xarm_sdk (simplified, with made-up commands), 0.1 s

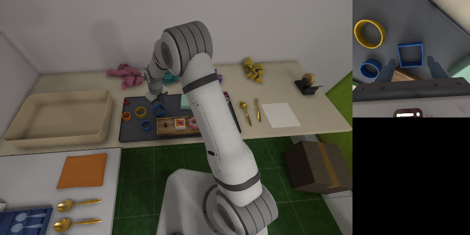R 515 358 865, 0 0 -100, 80 -61 0, 69. Camera -6 163 1559, 55 10 -83, 18 -98 0
arm.set_servo_cartesian([514.9, 358.0, 865.1, 179.7, 0.0, 52.7])
arm.set_gripper_position(537)

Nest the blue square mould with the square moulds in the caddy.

arm.set_servo_cartesian([514.6, 357.7, 864.6, 180.1, -0.2, 52.7])
